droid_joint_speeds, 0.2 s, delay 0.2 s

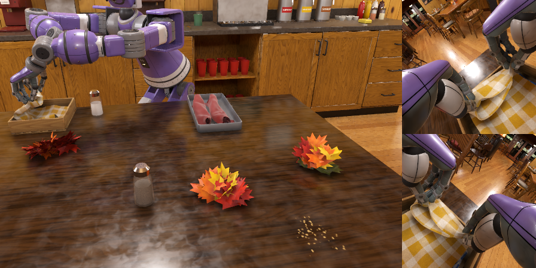R joints 134 30 -102 110 57 -91 112, 567 -78 866, 7 4 -100, 87 -49 4, 0, tips 14 42 123, 21 56 125, 4 58 124, -13 53 122. L joints 124 24 -89 69 104 -53 -18, 645 3 866, -4 -7 -100, -52 85 -4, 0, tips 17 -43 123, 20 -57 125, 4 -57 125, -12 -52 121. Torso joints 294. Base. Camera 1197 1151 1258, -74 -51 -44, -56 83 0

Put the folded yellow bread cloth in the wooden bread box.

[-0.09, -0.05, 0.00, 0.06, -0.03, -0.01, 0.13, 1.00, 0.000, 0.000, 0.000, 0.000, 0.000, 0.000, 0.000, 0.000, 0.000, 0.000, 0.000, 0.000, -0.05, 0.12, -0.03, 0.16, -0.03, -0.01, 0.06, 1.00, 0.000, 0.000, 0.000, 0.000, 0.000, 0.000, 0.000, 0.000, 0.000, 0.000, 0.000, 0.000, 0.000, 0.000, 0.000, 0.00]
